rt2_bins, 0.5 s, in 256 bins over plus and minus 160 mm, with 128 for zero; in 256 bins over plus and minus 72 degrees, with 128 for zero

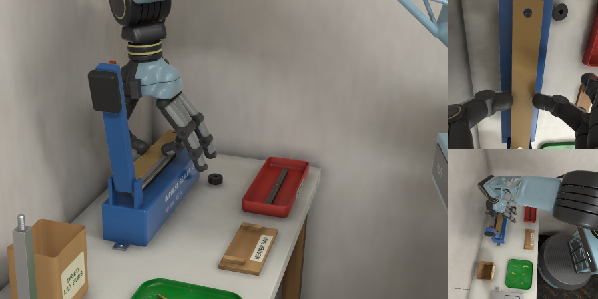R 656 -181 930, -9 1 -100, -98 17 9, 26, tips 0 -26 158, 30 95 176, 0 23 160, -30 96 176. Base. Camera 430 1016 1428, 8 -92 -37, -99 -10 3

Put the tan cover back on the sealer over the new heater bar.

0 127 128 128 128 128 128 237 128 128 128 128 128 128 128 128 128 128 128 128 128 128 128
